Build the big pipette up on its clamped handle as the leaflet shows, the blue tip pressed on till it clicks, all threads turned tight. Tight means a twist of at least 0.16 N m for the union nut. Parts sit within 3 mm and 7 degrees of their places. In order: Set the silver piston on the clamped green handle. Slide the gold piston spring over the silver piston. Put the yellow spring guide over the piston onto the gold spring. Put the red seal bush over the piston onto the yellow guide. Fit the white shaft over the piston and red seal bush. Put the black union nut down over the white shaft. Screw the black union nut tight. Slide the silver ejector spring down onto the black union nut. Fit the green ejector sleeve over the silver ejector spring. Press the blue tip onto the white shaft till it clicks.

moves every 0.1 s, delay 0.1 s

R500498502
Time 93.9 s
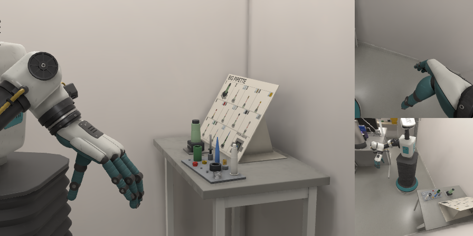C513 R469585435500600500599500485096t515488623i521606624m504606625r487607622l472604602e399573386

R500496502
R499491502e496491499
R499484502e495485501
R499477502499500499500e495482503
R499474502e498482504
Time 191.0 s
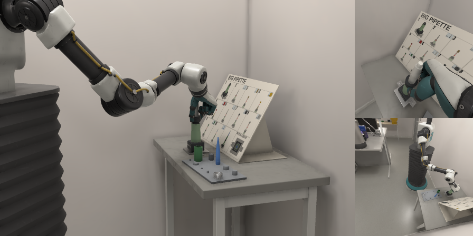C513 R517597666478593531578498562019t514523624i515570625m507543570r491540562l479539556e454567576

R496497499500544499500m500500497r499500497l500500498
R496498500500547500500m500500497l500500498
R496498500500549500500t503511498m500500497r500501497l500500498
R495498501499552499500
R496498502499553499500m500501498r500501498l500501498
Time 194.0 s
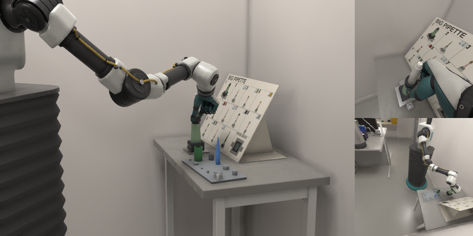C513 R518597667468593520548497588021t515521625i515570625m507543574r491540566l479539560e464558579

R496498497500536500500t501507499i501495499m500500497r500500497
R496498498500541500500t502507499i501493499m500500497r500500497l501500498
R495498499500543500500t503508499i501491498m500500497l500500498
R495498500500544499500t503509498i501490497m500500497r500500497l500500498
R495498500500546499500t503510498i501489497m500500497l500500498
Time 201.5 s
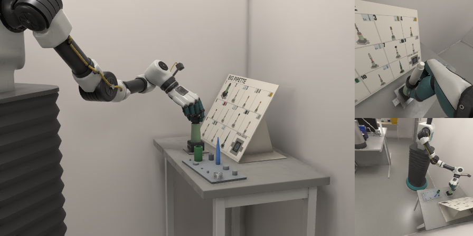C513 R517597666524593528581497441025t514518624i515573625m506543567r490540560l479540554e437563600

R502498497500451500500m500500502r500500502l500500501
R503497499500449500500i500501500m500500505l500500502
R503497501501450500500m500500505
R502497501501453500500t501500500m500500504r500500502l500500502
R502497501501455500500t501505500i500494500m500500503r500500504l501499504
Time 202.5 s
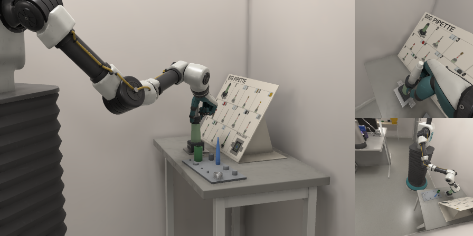C513 R518598666471593523558498581021t515521624i515572625m507543574r490540566l479539560e462560578

R498496499500506500500t500509498i501489498m500500497r500500497l500500497
R497498497499525499500t501512498i501489498l501500497
R496498497500536499500m500500497r500500497
R496498497501540500500i501488497m500500497r500500497l501501497
R496498498500542500500m500500497
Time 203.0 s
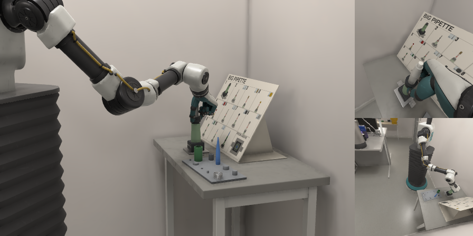C513 R518597666475593528571497571019t514523624i515570625m507543571r490540563l479539557e458564576

R496498499500544500500m500500497r500500497
R495498499500546499500m500500497r500500497l500500498
R495498500499548499500
R495498501499551500500m500500497r499501497l500500498
R495498502499553500500
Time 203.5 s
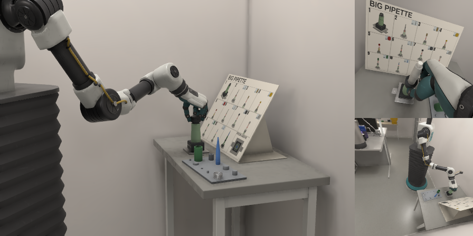C513 R517597666503593538600497498019t515522624i515569625m507543566r491540559l479540553e441570586

R496498502499550499500
R497498502499540499500t502512498i501490498m500501498r500501499l500501499
R497497502499528500500
R498497501499515500500
Rt504511498i502489498m500501499r500501499l500501499
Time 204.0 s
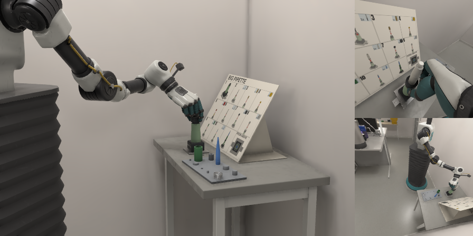C513 R516597666530593523568497427020t513522624i514569625m507544563r490542557l478541552e438556609

hold
hold
R500498500500498500500t502507499i501493499
R500498500500495500500t500502500i500498500
R501497499500488501500t500498500i500502500
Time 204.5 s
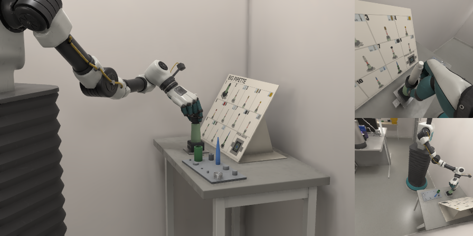C513 R516597666530593523568496427021t514522624i515570626m507545562r490542556l478542551e438556608

R501498499500479501500t500496500i500504500
R501499498500466500500t500495500i500506500m500499502r500499501l500499501
R502499497500456500500m500499505r500497503l500500503
R503498497500451500500t501499500m500499506r500498506l500499503
R503497498500449500500m500500506l501498506
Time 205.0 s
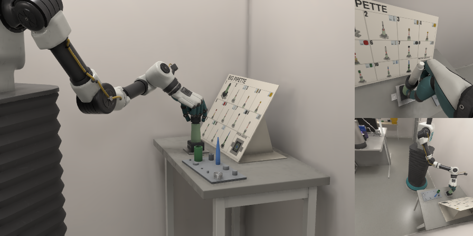C513 R517598666509593536598497482028t514517625i515576626m507544567r490540559l478541553e439569590

R502498500500450500500m500500506l501499504
R502498501501453500500m500500505r500500502l500500503
R502498502501456500500t500506500i500494500m500500504r500500504l500500503
R502498501500457501500
R501497502500458501500i500494500l501499502
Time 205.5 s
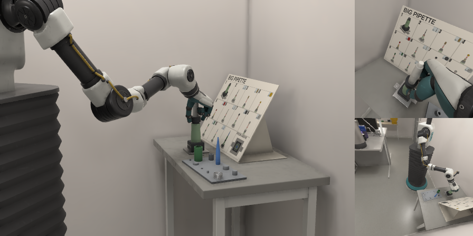C513 R518598666479593530578497562022t515521625i515572626m507544574r490540565l478540559e456566576

R501497502501462501500t500505500i500494500
R501497501501468501500t500503499i501495499
R500497500501486500500t500508498i501491498m500500498r500501498l500500498
R498497499500508500500t500512497i502488497m500500497r500500497
R497498497499526500500l501500497
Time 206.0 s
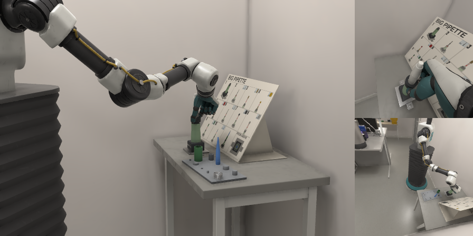C513 R518598667469593521551497586020t515522624i515569625m507544572r490540564l479539558e463559579

R497497497500536500500t501513497i502488497m500500497r500500497
R496497497501541500500t501512498m500500497r500500497l501501497
R496498498500543500500m500500497
R496497498500543500500m500500497r500500497l500500498
R496498499500546500500t502512498m500500497l500500498
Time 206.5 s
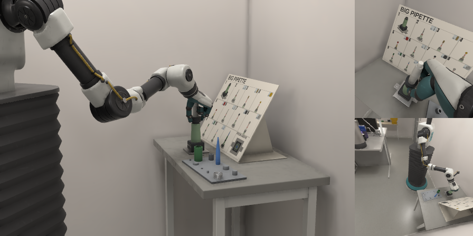C513 R517598666491593537595497530019t514523624i516570626m507544568r490540560l479540555e447570579

R496498500499549499500
R495497500499552499500m500500497r500501498l500501498
R495498501499552499500
R496498502499548500500t501508499i500493499m500500499l500500499
R497497502499539500500t500501500i500499500m500500501r500499501l500499501
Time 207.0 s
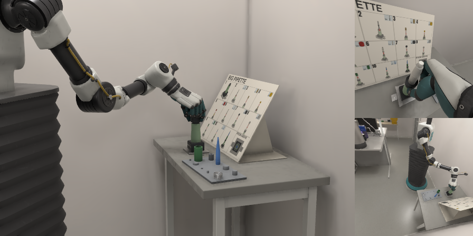C513 R516598666523593529583497444020t514522624i515569625m507544564r491541557l479540552e437562601

R498497500499523500500t500498500i500502500m500500502
R500498499500500500500t501496500i501503500
R501498497500478500500t501494500i500506500m500500502r500500502l500500501
R501498496500462500500t501496500m500500505r500500503l500500502
R502498497500453500500t501498500m500500506r500500503
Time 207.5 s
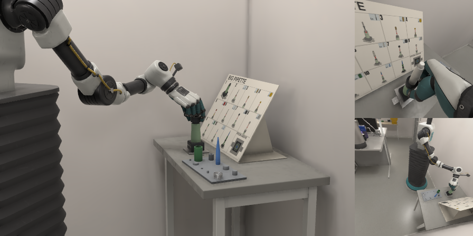C513 R517597666520593531588497453028t514517625i515575626m507544568r491540560l478539554e437565598

R503498498500449500500t501500500m499500506r500499503
R503498500500449500500t501501500r500500502l500500502
R502498501501452500500r500500502
R502498501501454500500m500500501
R502498501501456500500t500505500i500494500r499501503l501500503
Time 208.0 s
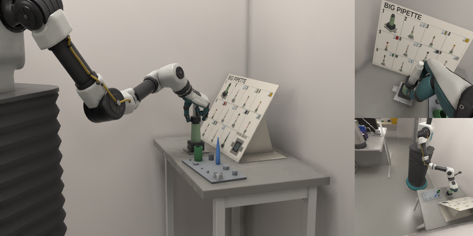C513 R517598666488593535592497539028t515517624i515577626m506544573r491539564l478539557e449569578

R502498501500458501500t500505500
R502498502500459501500t500505500i500494500
R501497502501463501500t500504500i500494500
R500497501501472501500t500501499i500497499
R500497499500492501500t500506499i501493498m500500499r500500499l500500499
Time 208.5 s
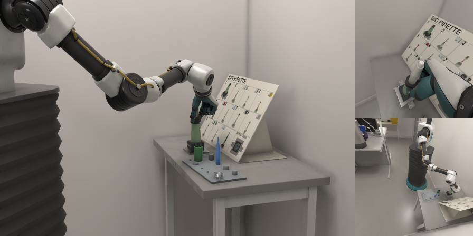C513 R518598667469593521550497586021t516521625i515571626m506544574r490540566l479539559e462560578

R498497498500514500500t500510498i501489497m500500497r500500497l500500497
R496498497500530500500t500511498i501491498
R496497497500538500500t501508499i501493499m500500497r500500497
R496497498500541500500t502509498i501490498m500500497r500500497l501501498
R496498499500544499500t502510498i501488497m500500497l501501498
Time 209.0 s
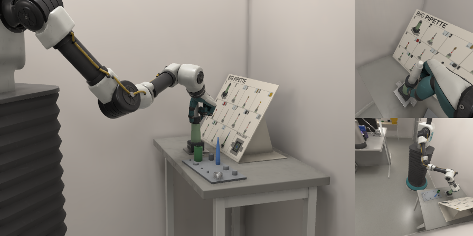C513 R517598666481593532583498555020t514523624i516570626m506544570r490540562l479540556e454567576

R496498499500545499500m500500497r500500497l501501498
R496498499500547500500m500500497r500500497l500500498
R495498500500550500500m500500497l500500498
R495498501499552499500i501490498m500500497r500501497l500500498
R496498502499553499500
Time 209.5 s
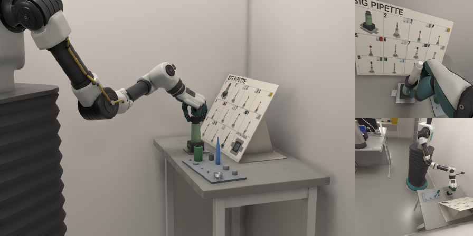C513 R517598666513593536596498472020t514522624i516569625m506544565r490540558l479541553e438568592

R496497503499547500500t503512498m500501498l500501498
R497497502499536500500
R498497501499523500500r500501499
R499497500499510500500
hold
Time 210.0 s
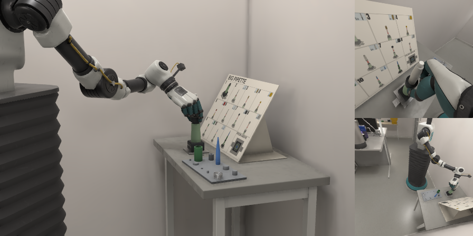C513 R516598666529593523567497426020t514522624i515569625m506545563r490541557l478541551e438556608

Rr499502499
Rt504511498r500501499
Rt502505499i500495499
R500497500500498500500t499500500i500501500r500499500
R500497499500492500500t500498500i500503500r500499501
R500498499500483500500t500496500i500504500
